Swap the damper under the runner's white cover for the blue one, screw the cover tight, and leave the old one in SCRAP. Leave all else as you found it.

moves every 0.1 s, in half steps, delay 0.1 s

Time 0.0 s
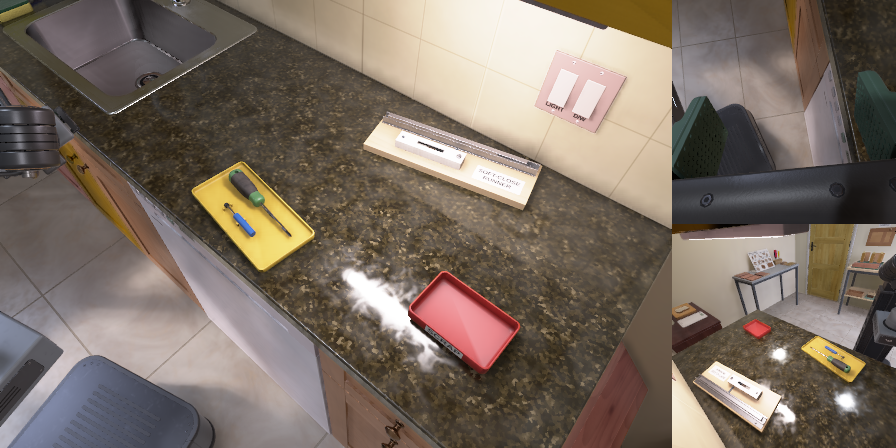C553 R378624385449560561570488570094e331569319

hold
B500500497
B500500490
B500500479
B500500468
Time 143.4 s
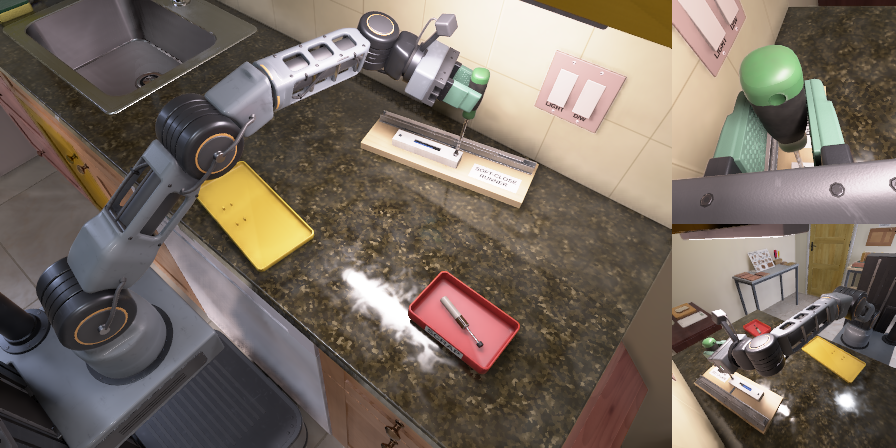C553 R558627409587530462461499408031e449612374

R504488504501444499500
R504492507500426497500
R501496510500412497500
R498498510499404499500
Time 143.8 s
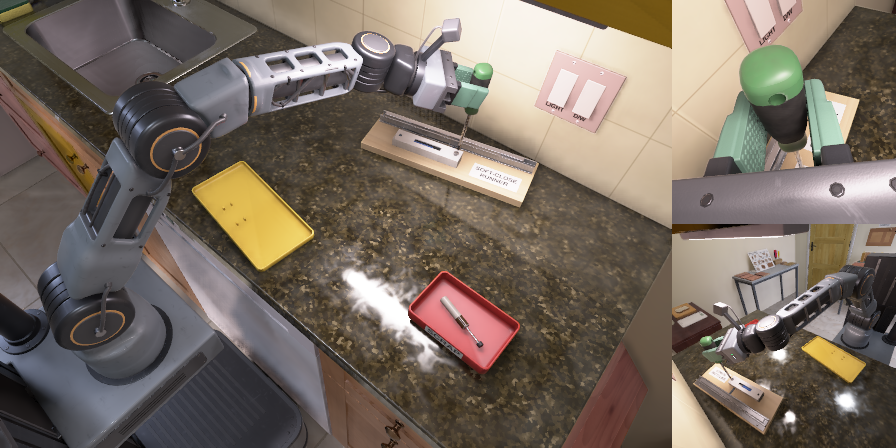C553 R559625410595529505505501400031e442599363

R495500510499402499500
R497500511499402499500
R498498510497402500500
R497502508497410503500
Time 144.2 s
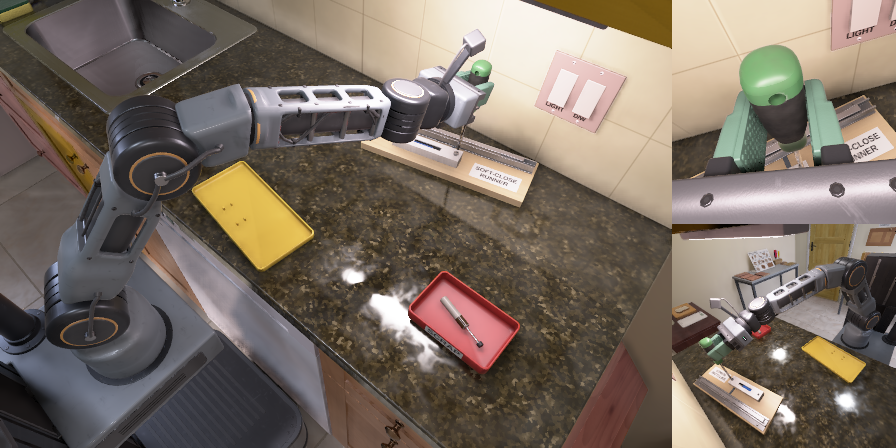C553 R558625413567529568571501429031e443595351

R496502504499422501500
R494504503499440499500
R497506500500462497500
R500508500501484499500
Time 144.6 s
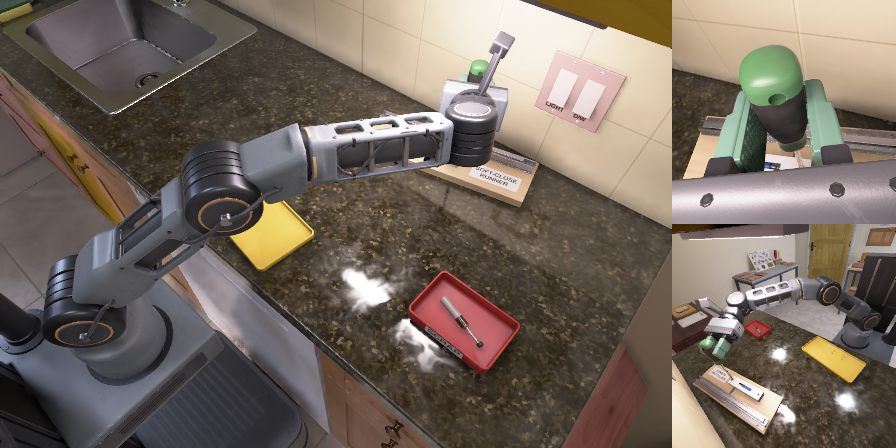C553 R557626414524531592597501474031e461611348

R500510500500502500500
R503510500500522500500
R504512499500544503500
R506512497500560503500
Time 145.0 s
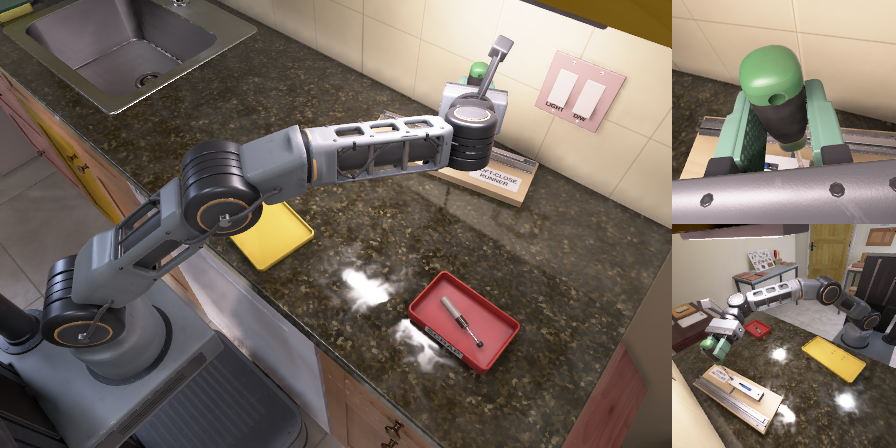C553 R557626413537529588592500462031e457606348

R503512495500568503500
R503514495500570506500
R503514495498572507500
R505510493498572504500
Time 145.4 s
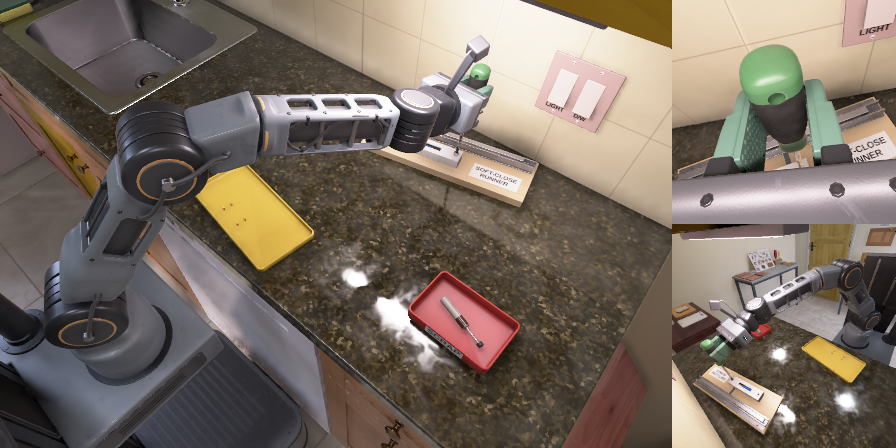C553 R558627413571529563566501425031e446596350

R502510493500572503500
R500510492503572503500
R498510491503572503500
R499508493503572503500
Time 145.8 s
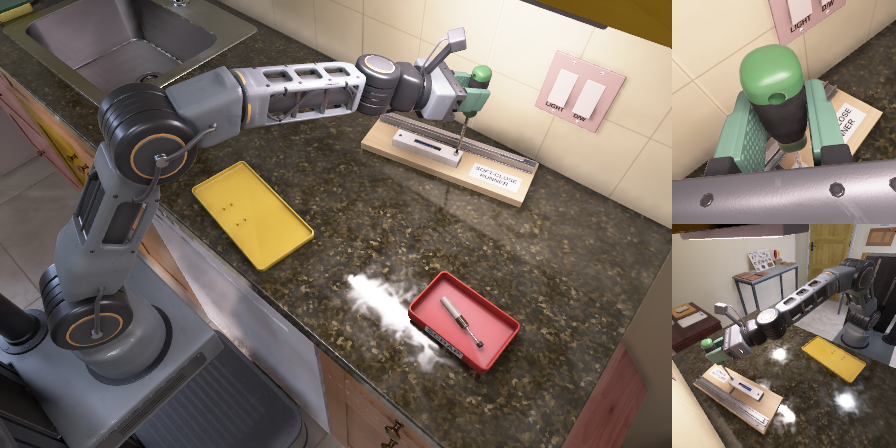C553 R558627410595530511511500401030e441596360

R497508494503570503500
R496506496504564502500
R497506497503556500500
R497506500503540500500
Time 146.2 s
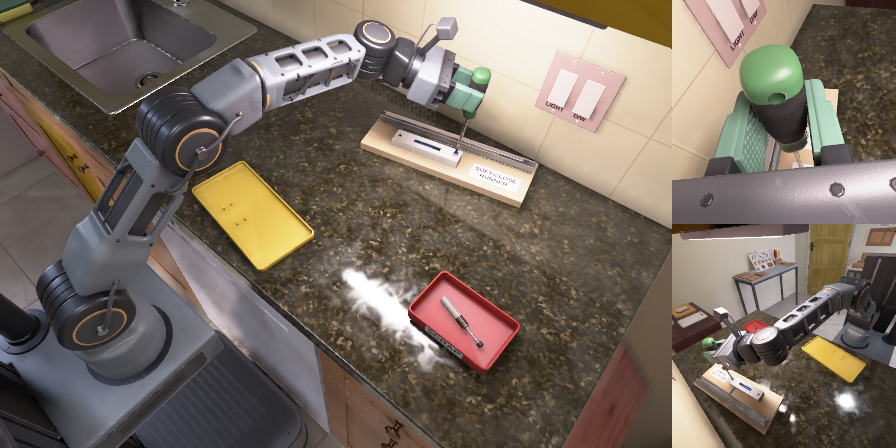C553 R558627409590530470468500405030e446605370

R497504500
R499504501504504499500
hold
hold
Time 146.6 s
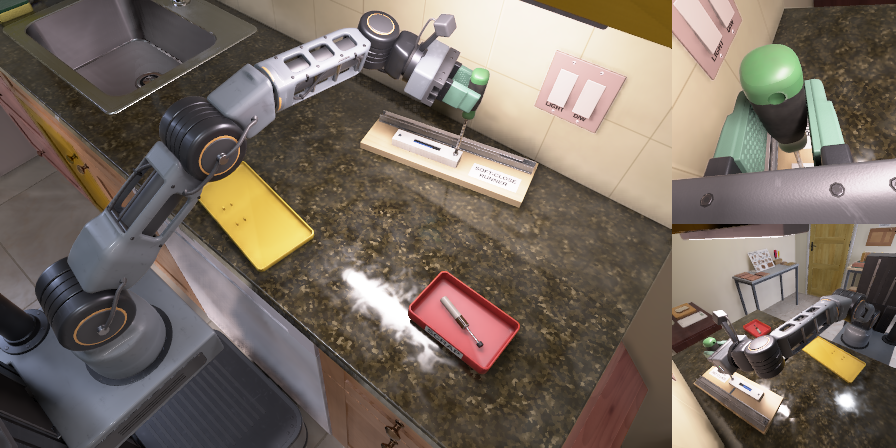C553 R557627409586530459457500410030e449614375

R501500501503496500500
R501494501503488500500
R503490503503470500500
R503486503501448499500
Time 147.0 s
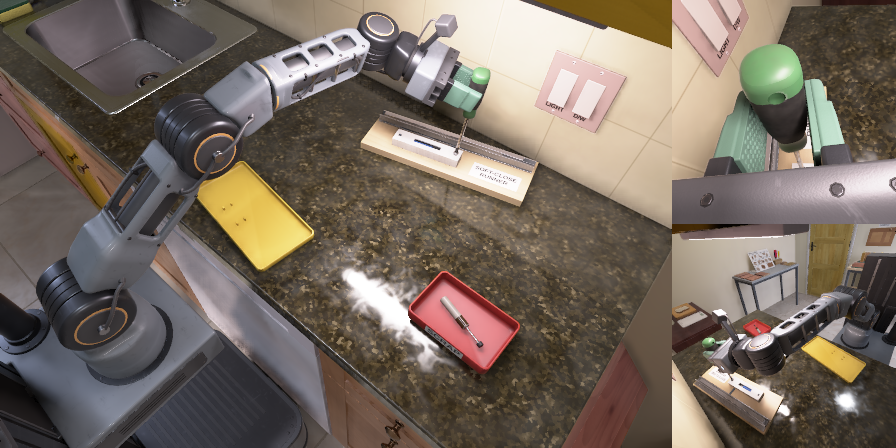C553 R558626409589530465463501407030e448612374

R501490504499428499500
R500496508499412499500
R499500511499406499500
R497502511499404499500
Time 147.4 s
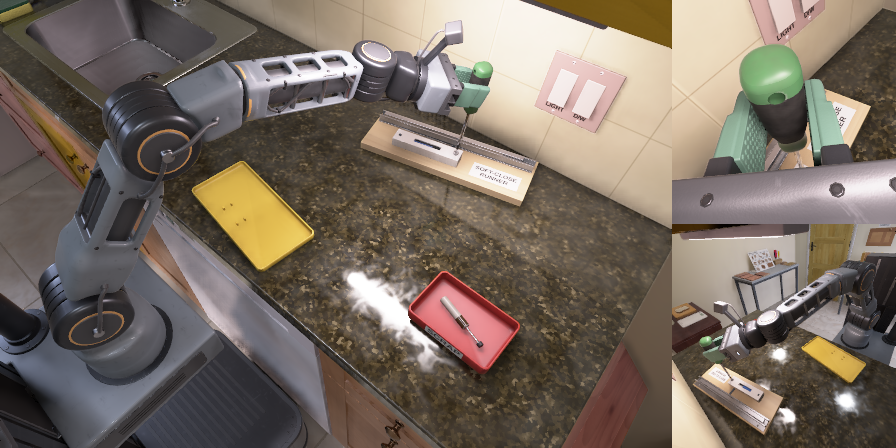C553 R558625411594529519520501402030e441596360

R495502512499402499500
R495498510497402500500
R495502507497408500500
R494504505497418500500
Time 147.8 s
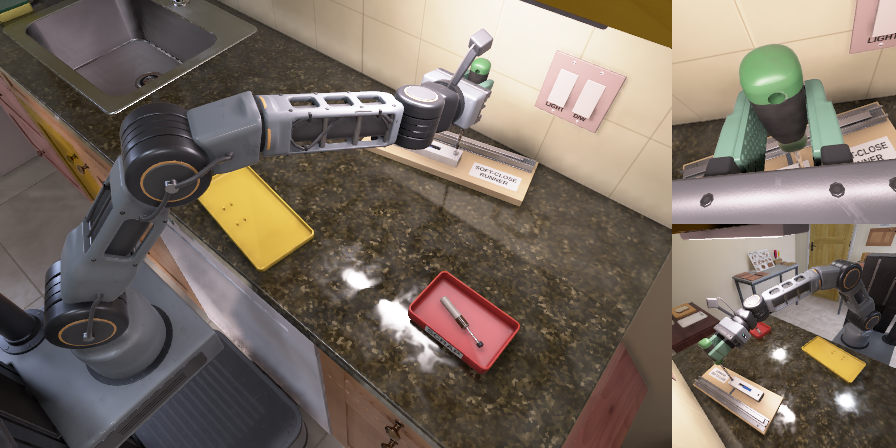C553 R557625414557530576580501440030e447597350

R494504503500436500500
R494506500500458500500
R497508500
R500510500500500500500
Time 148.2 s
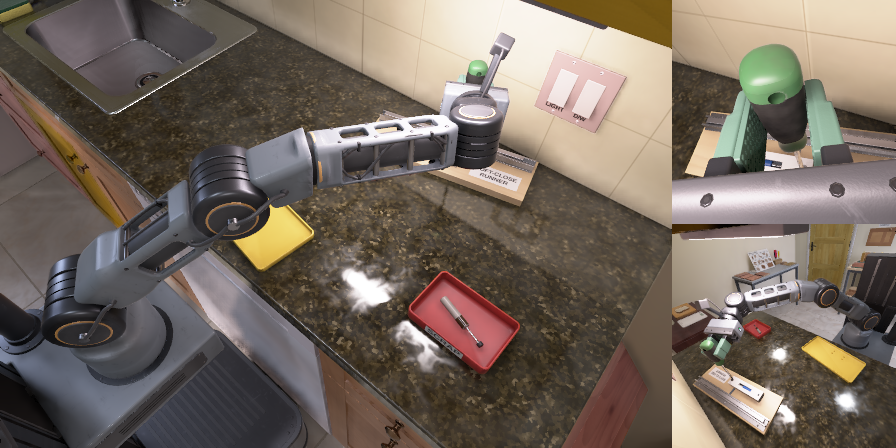C553 R556626414521530593597501478030e463614348

R503512500500520500500
R507512499500542500500
R507514496499558501500
R505510493498568504500
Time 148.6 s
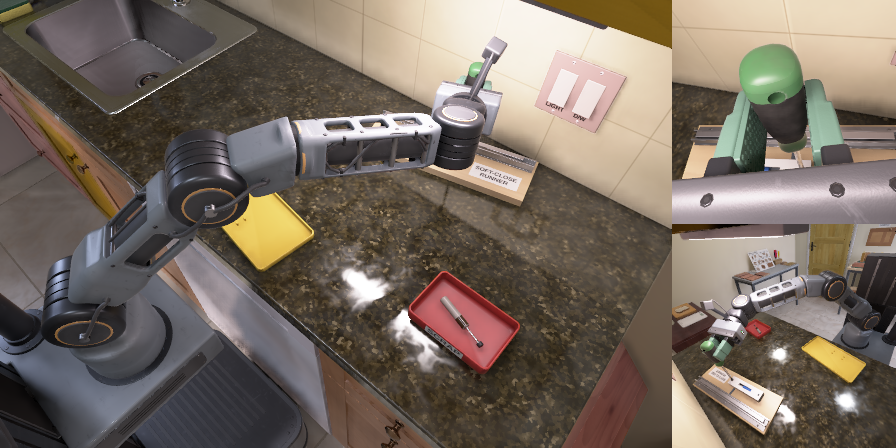C553 R557627414546529584588501452031e453602349

R503508492498572504500
R503508492497572505500
R503508492500572506500
R501508489501572504500
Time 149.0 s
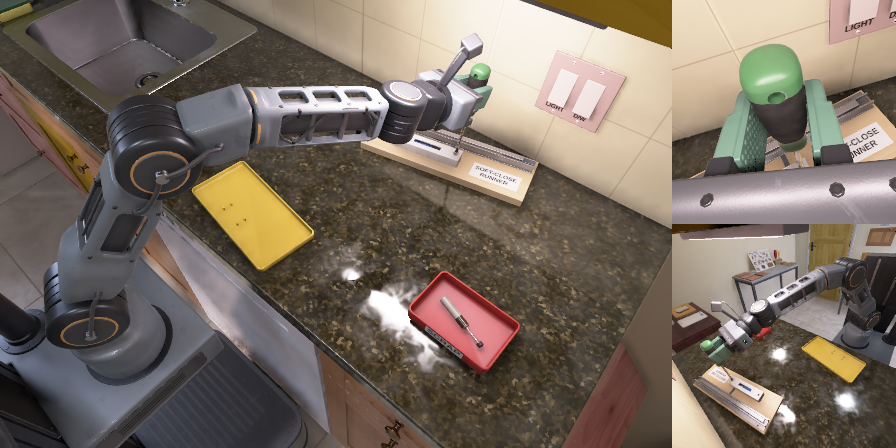C553 R558627412582530548551501414030e442595353

R496508490501572501500
R495508488501572501500
R496508490503572503500
R496506493503570503500
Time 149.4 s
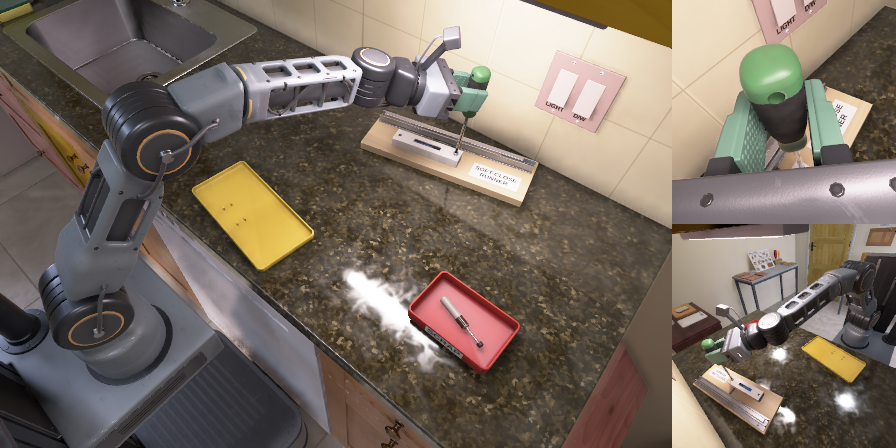C553 R558627410595529506506500400030e440596360

R495506494503566503500
R496504496503558503500
R497500497503536500500
R500494497503508500500
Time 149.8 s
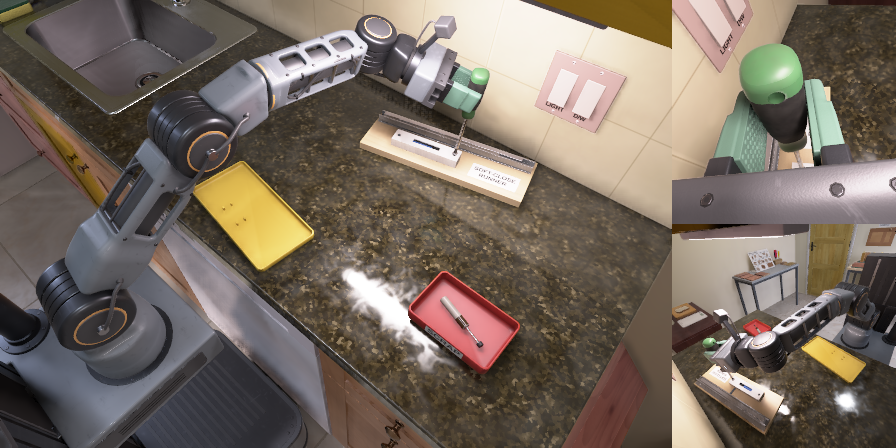C553 R557627409587530462460500408030e448611374

R504490499501478499500
R505488503501452499500
R503492506501430499500
R501496510500414497500
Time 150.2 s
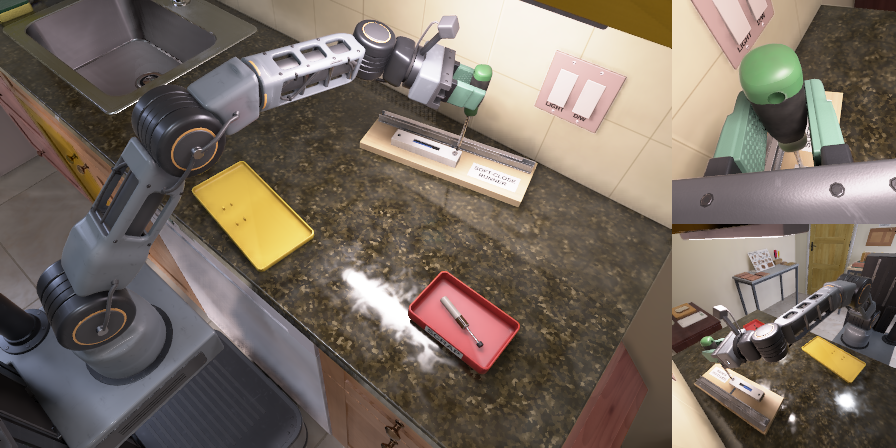C553 R558625410595530493492501400030e442600364

R498498510499406499500
R497502511497404500500
R495500512499402499500
R495500512497402500500
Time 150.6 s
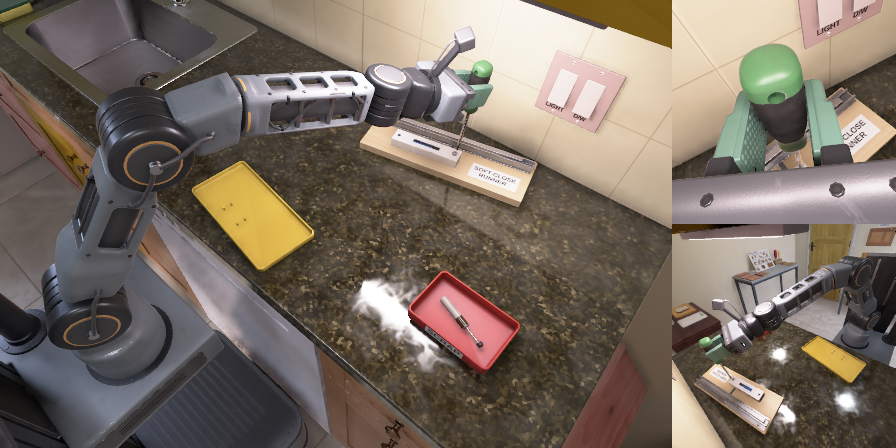C553 R558625412582529550552501415030e441594354

R494502508497408500500
R494504505497416500500
R494504503499432499500
R496506501500456500500
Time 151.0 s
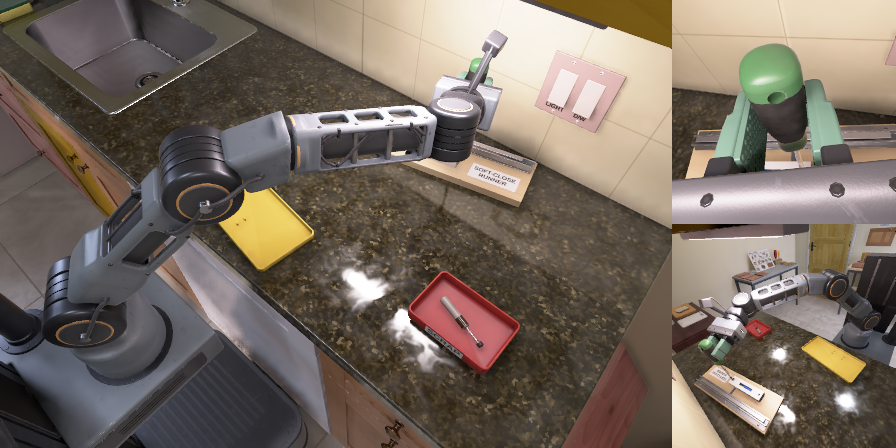C553 R557625414534531589593501464030e455605349

R497508500500480500500
R500510500501498499500
R503510500501518499500
R506508497499542499500
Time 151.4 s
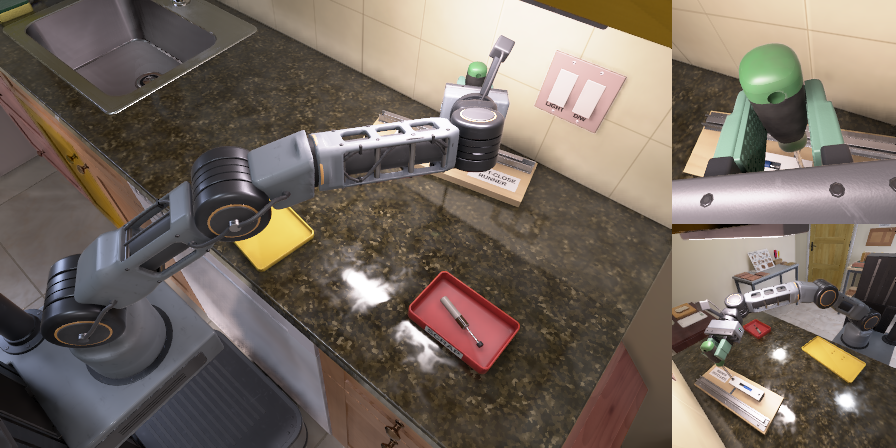C553 R556627414523530593597502475030e463614348

R506506495499558499500
R506508492499566501500
R506508492498570504500
R505508493498570504500
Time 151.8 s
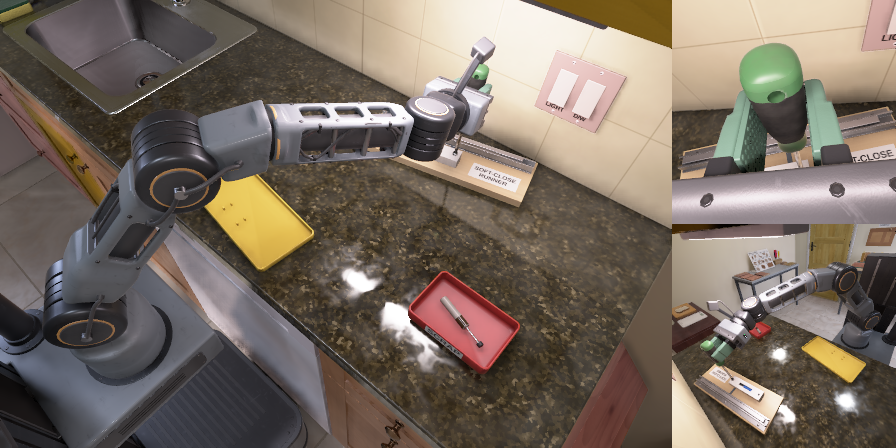C553 R557627413561529574577500436030e449599349

R503508492500570506500
R500508492500572506500
R498508491500572503500
R496508493501570501500
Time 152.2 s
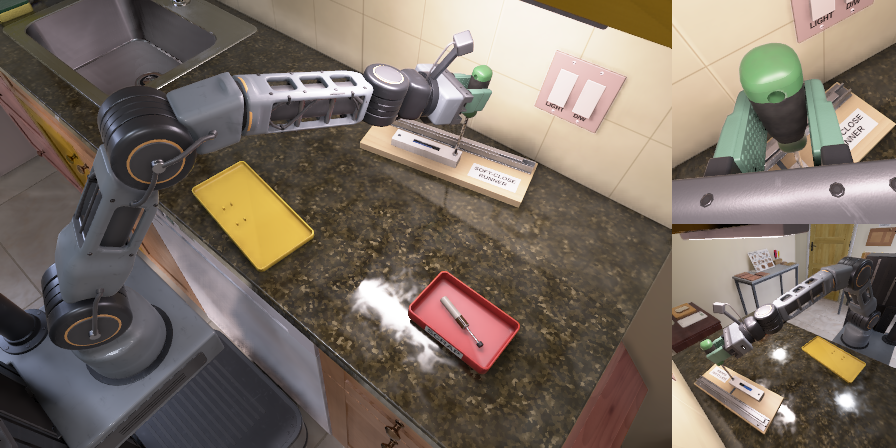C553 R558627411590531531533500406030e441594355

R496506493503570503500
R497506494504570502500
R497506497504566502500
R499504499504558502500
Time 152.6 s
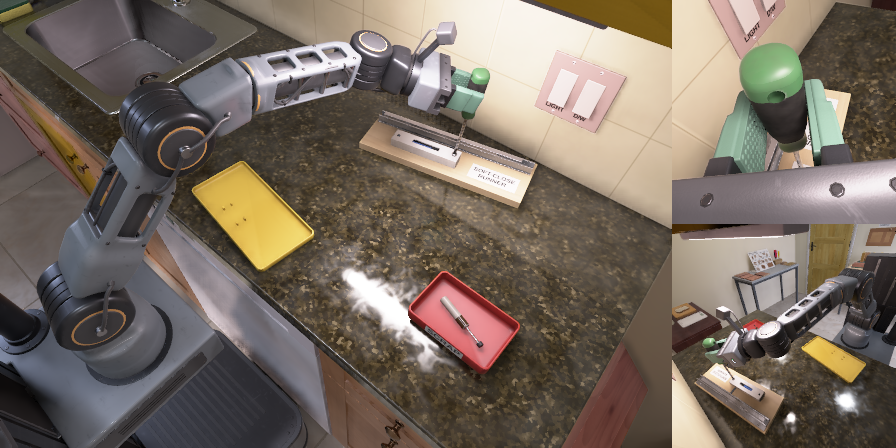C553 R557627409592530476475499403030e445604369

R499504499503542500500
R499504501504520499500
hold
hold
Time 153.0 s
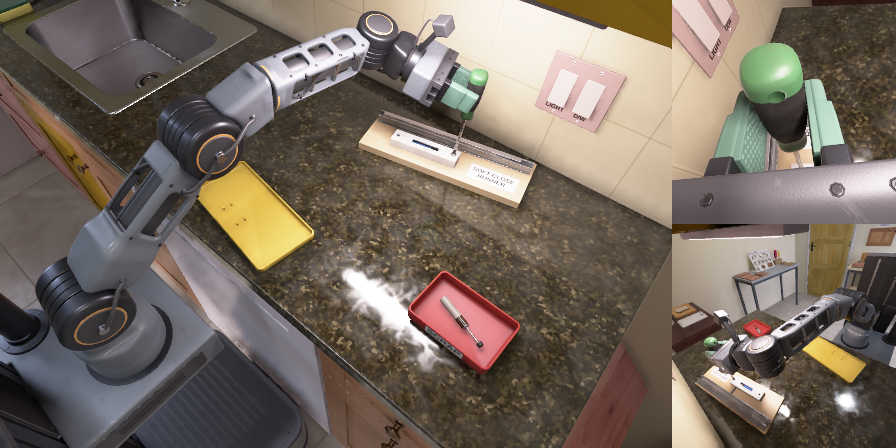C553 R557627408586530458456500410030e449613375

hold
R503496503503492500500
R504492502503480500500
R504488502503460497500
R503488506501440499500
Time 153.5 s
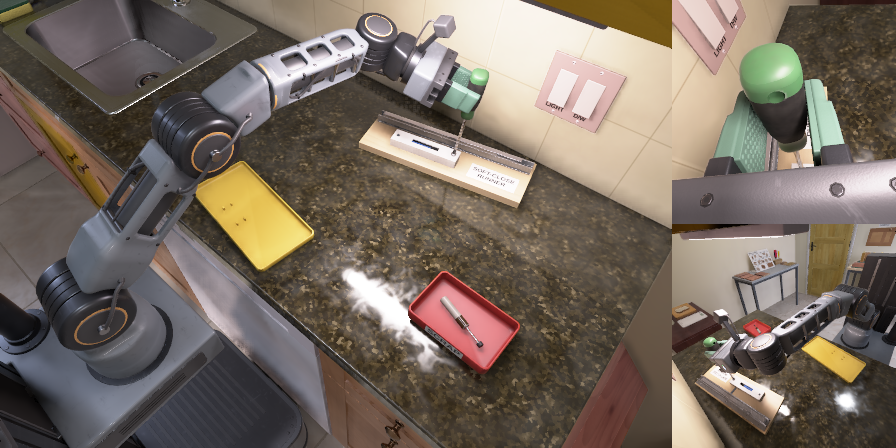C553 R557626409590530468467500406030e445605370

R502492509500422500500
R502496511500408497500
R499498514500404497500
R496500514497402500500
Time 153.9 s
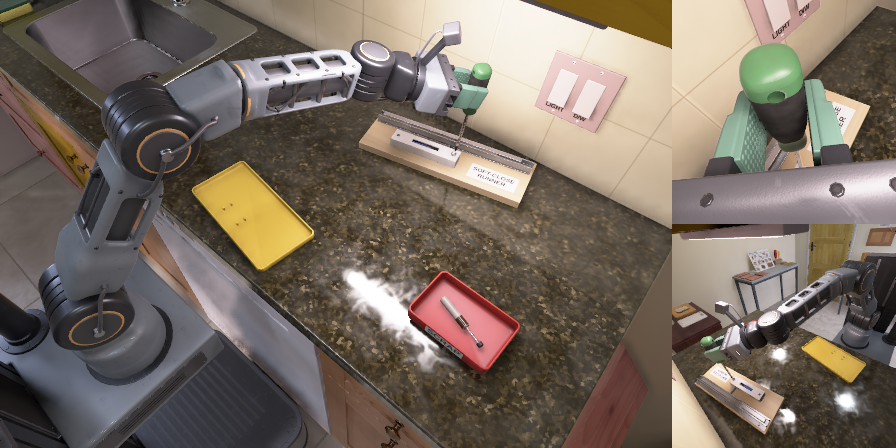C553 R558625411592529526527501404030e440594355

R495502512497402500500
R494498511499404499500
R494500508500412500500
R494502505500422500500
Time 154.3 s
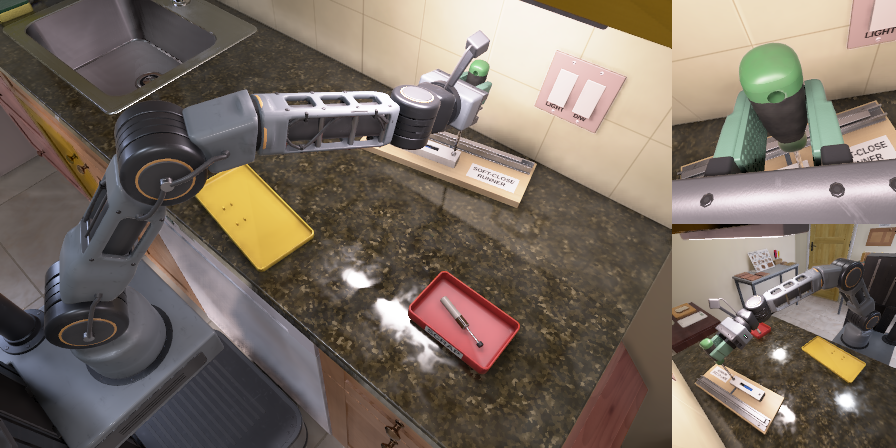C553 R556625414559530575579501438030e447598349

R494504503499444499500
R496508501499466499500
R499508501500488500500
R503512500500508500500
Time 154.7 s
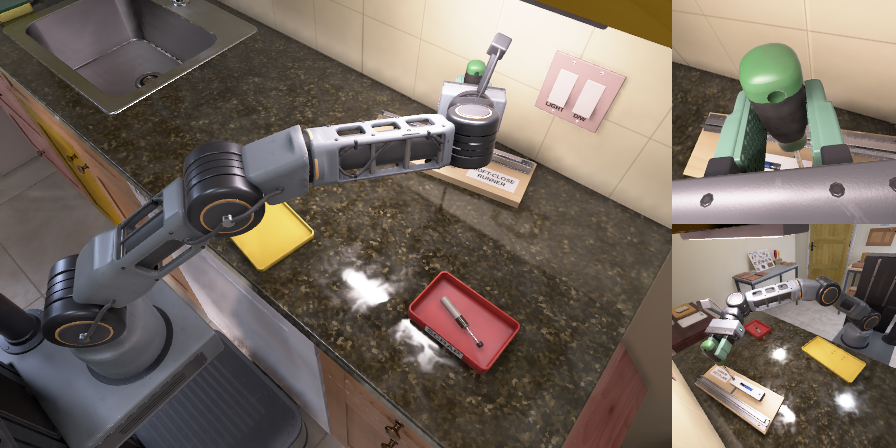C553 R555627414521531593598501478030e462613348

R503508497500530500500
R506506495500550500500
R505508493499562501500
R505508493497568503500
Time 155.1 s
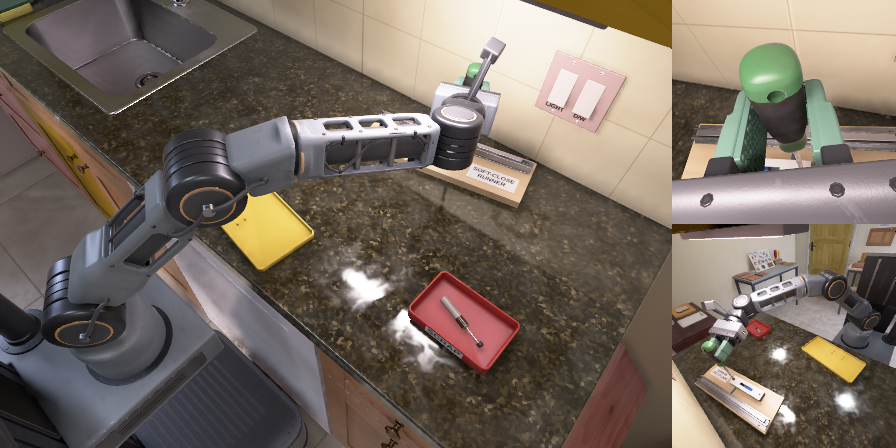C553 R556627414545529584588501453030e451600349

R506508492498570504500
R506508492500572506500
R503508492500572506500
R500508492500572503500
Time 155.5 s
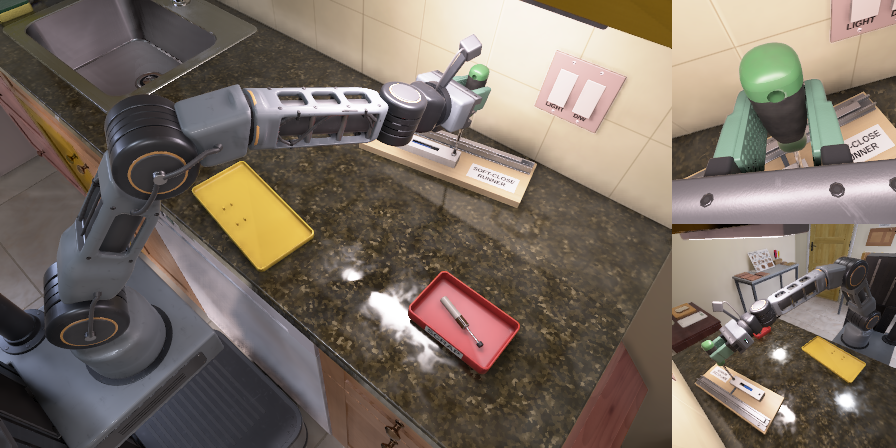C553 R557627412582531549552500414030e441594354

R496508490501572501500
R496508490504570502500
R496506493504570502500
R496506496503570503500
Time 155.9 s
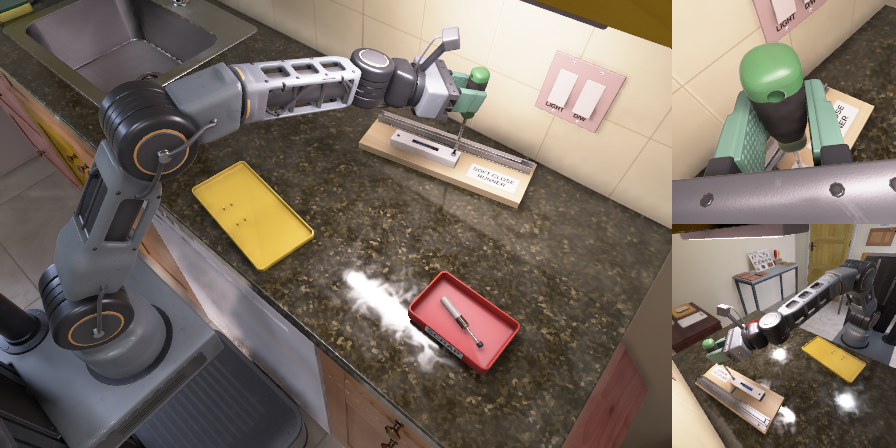C553 R557627410595530500500500400030e441599364

R497504497504562502500
R497502497504550499500
R500498497504524499500
R504492499504496499500
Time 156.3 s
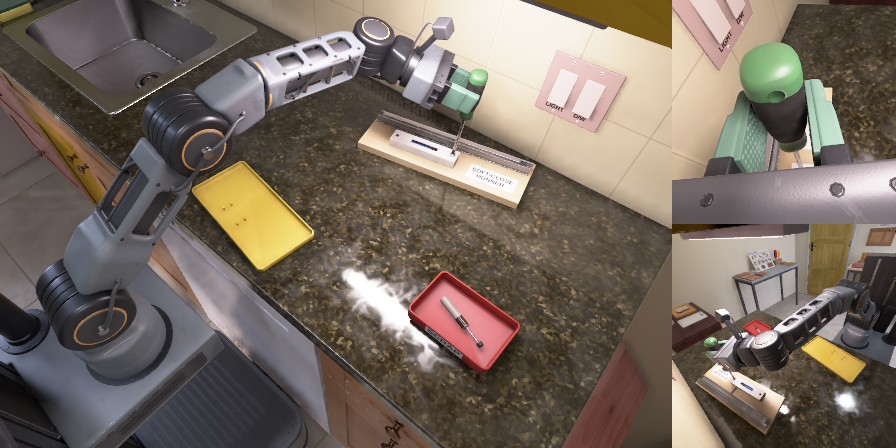C553 R556627408587530462460499408030e448610373

R507488502503466497500
R507488507500442497500
R502492509499422499500
R502496511499410499500
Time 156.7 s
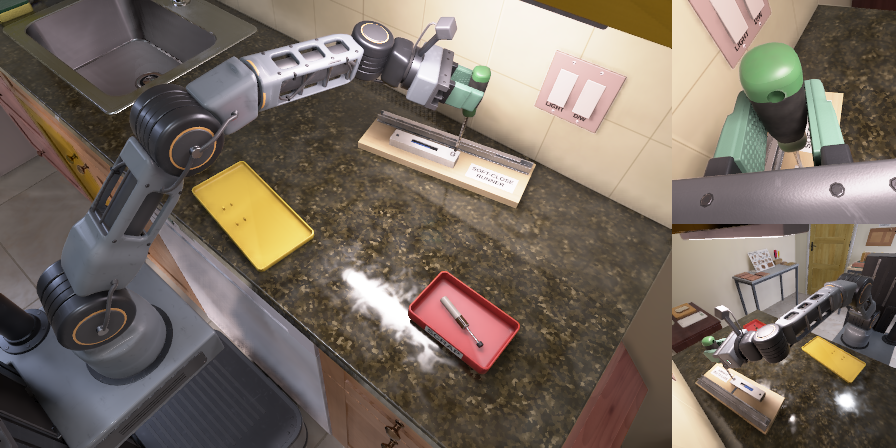C553 R558625410595530491490501400030e441598362

R498500513500404500500
R495502512500402500500
R495500512499402499500
R495498512499404499500
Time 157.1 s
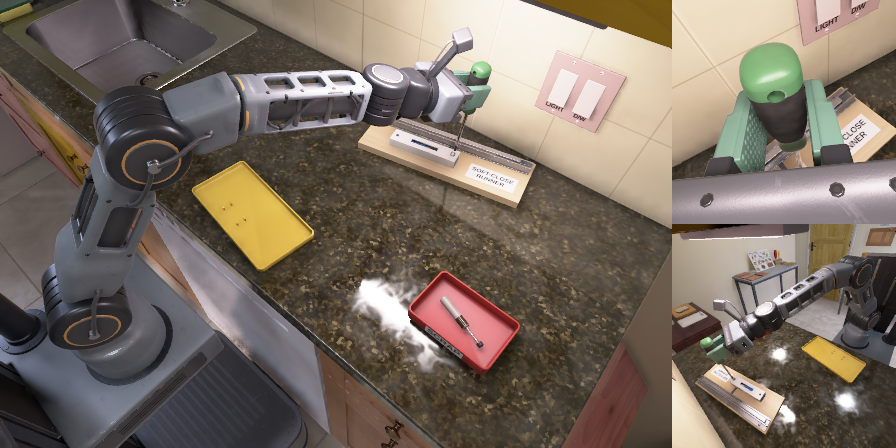C553 R557625412578529556558501419030e443595351

R492502510497412500500
R493502504497422500500
R494504503500442500500
R496508501500464500500
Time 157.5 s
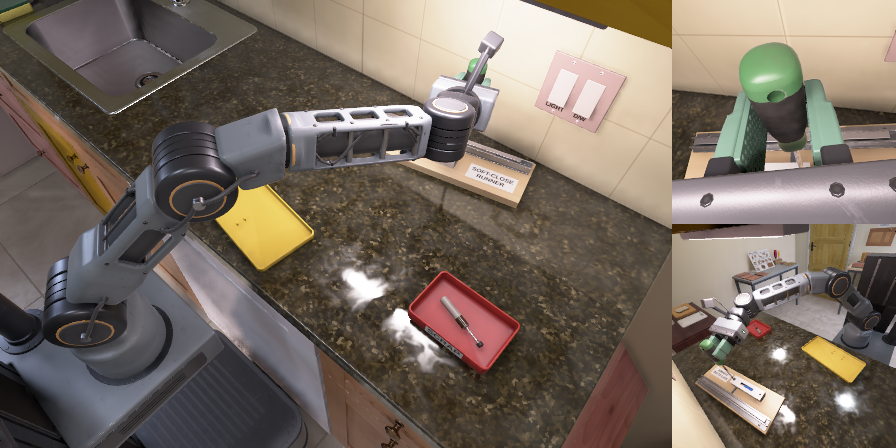C553 R556626414530531590595501468030e460610348

R499508501
R501512499500504500500
R503510497501528499500
R507508496499550499500
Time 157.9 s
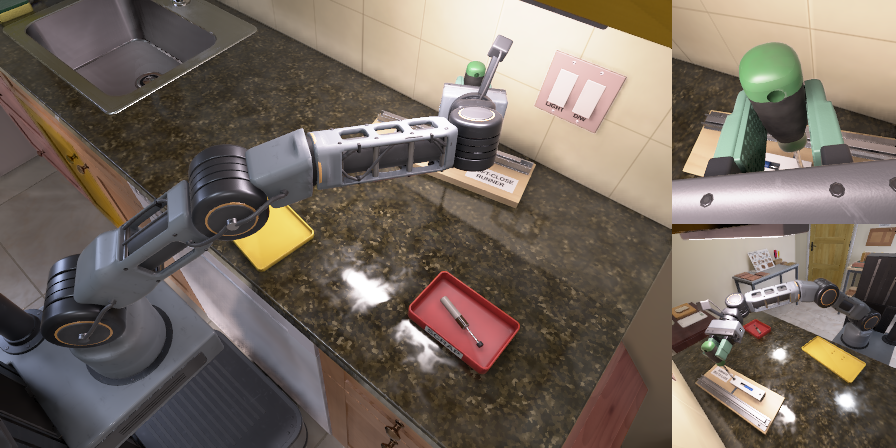C553 R555627414522530593597502476030e462612348

R507506493499562501500
R506508492499568501500
R503508492498570504500
R505508493497570505500
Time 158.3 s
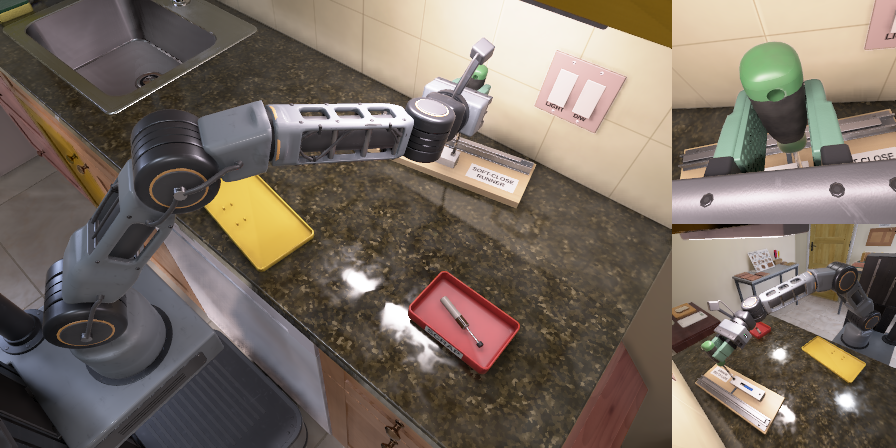C553 R556627413565529570573500432030e444596350

R505508493500572506500
R500508492501572504500
R498508491501570501500
R495506491503570500500
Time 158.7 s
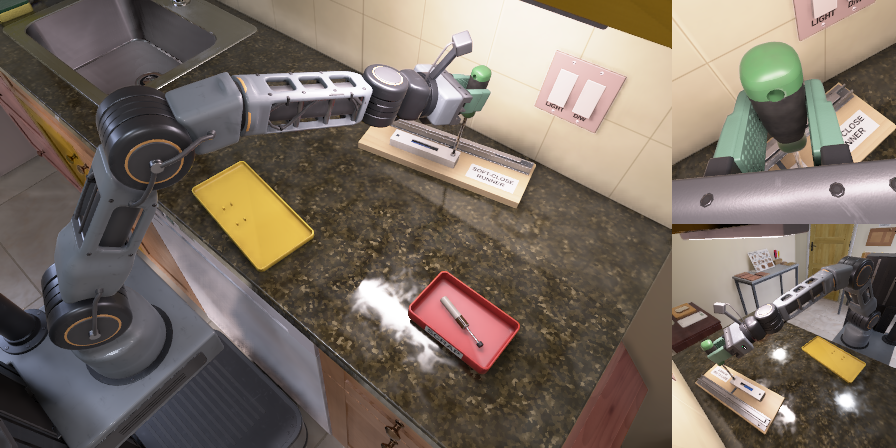C553 R558627411591530526528500404030e440595358

R496506493504570502500
R497506494504570502500
R497504497504562502500
R499504499503554500500
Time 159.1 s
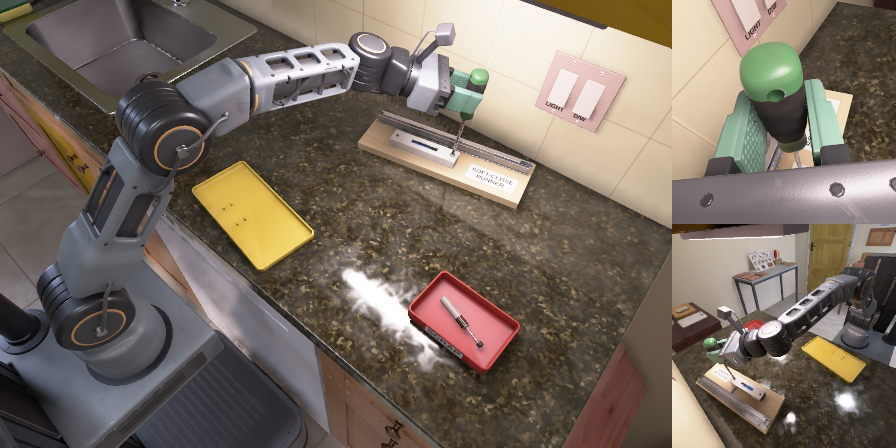C553 R557627409594530482482500402030e443602367

R497504500504534499500
hold
hold
hold
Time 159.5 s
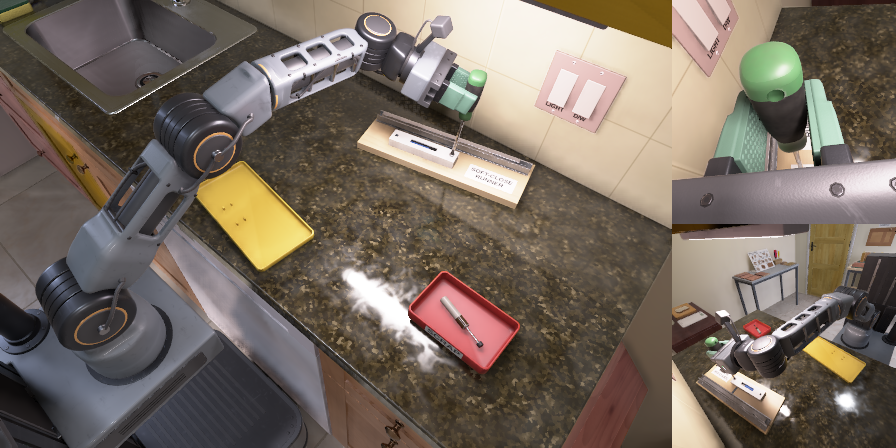C553 R556627408586530458457500410030e448612374

R504496502503492500500
R504492502503482500500
R505488503504460499500
R504488507501440499500
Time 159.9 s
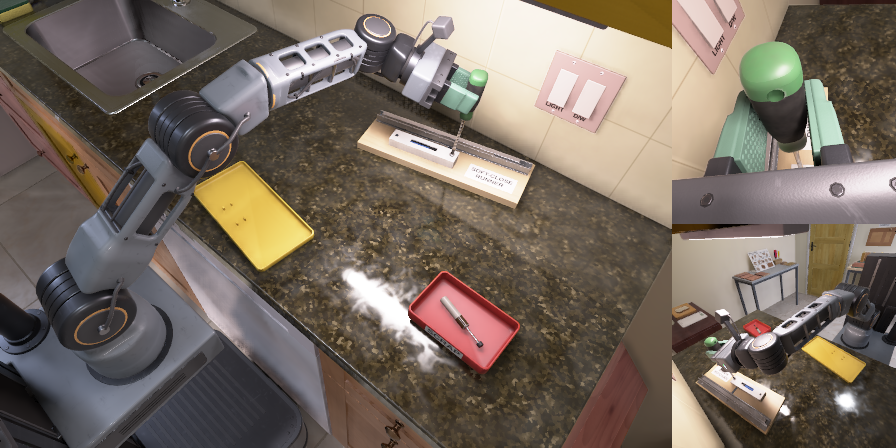C553 R557627408588530464463500407030e447609372

R502492509499422499500
R504498513499408499500
R499500514500402500500
R496500514500402500500
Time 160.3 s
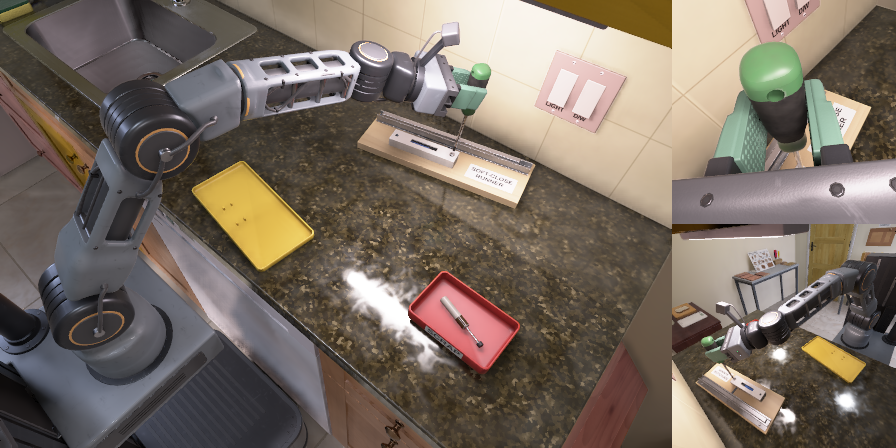C553 R557625411594530517518501402030e440595358

R494500514499404499500
R492498512499404499500
R492500510499410499500
R493502504499422499500
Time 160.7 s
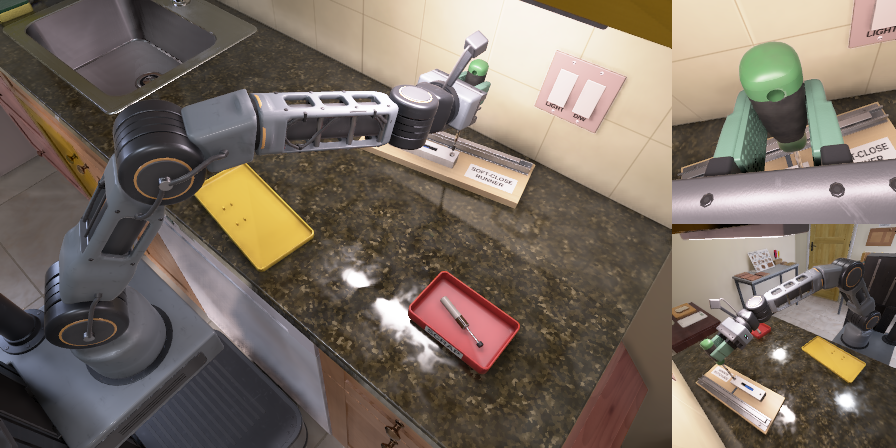C553 R556625414552530580584501445030e452601349

R493506501499444499500
R496508501500466500500
R499508501500488500500
R503512500500508500500
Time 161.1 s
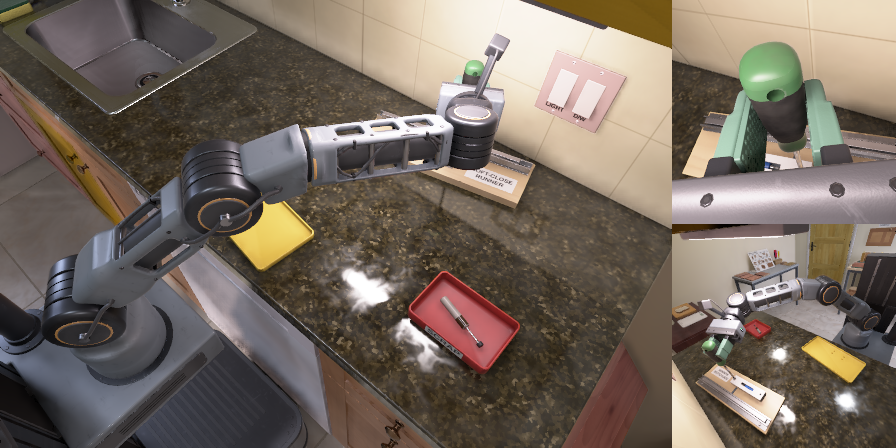C553 R555626414521530593597501477030e461612348

R503508497500530500500
R506508495500550500500
R505508493499562501500
R505508493498568504500
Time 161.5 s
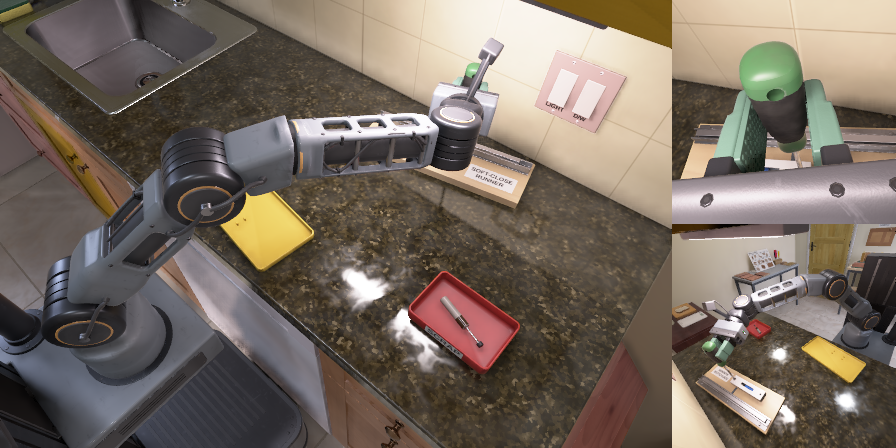C553 R555627414540529587591501458030e454603348

R506508492497572505500
R506508492498572507500
R503510492500572506500
R500508492501572504500
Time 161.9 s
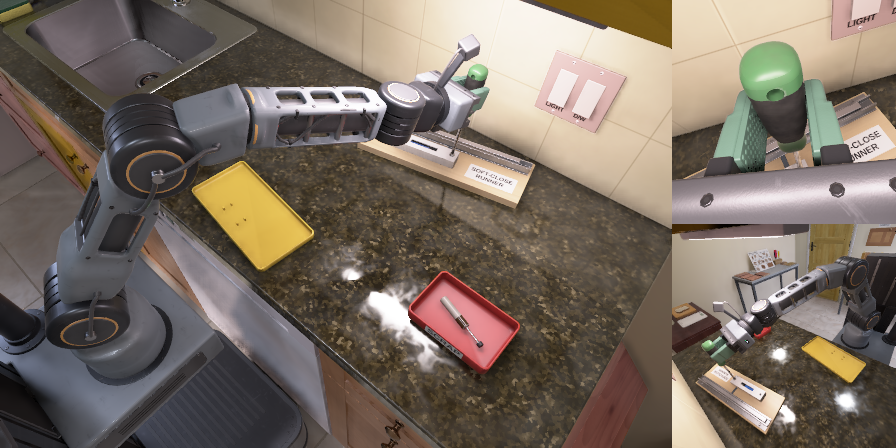C553 R557627412578531555557500418030e442594352

R496508490503570500500
R496508490503570500500
R498506491504570502500
R496506493504570502500
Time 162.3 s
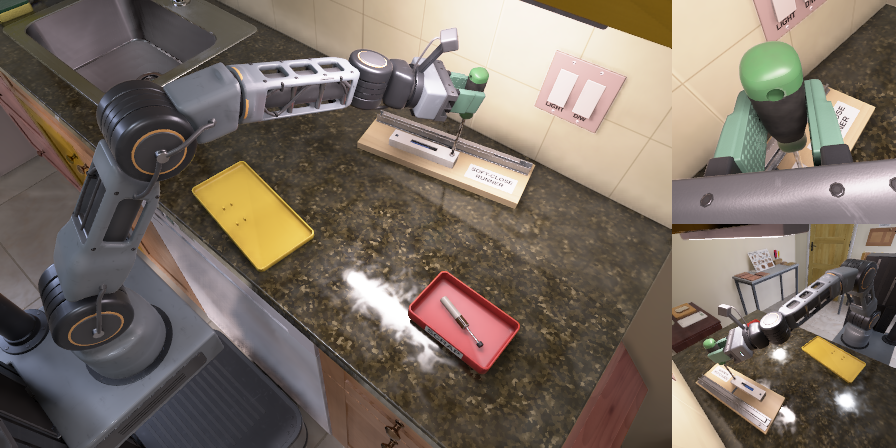C553 R557627410595530507507500400030e440596360

R496504496503562500500
R497502497503552500500
R500498497504526499500
R504492499504494499500
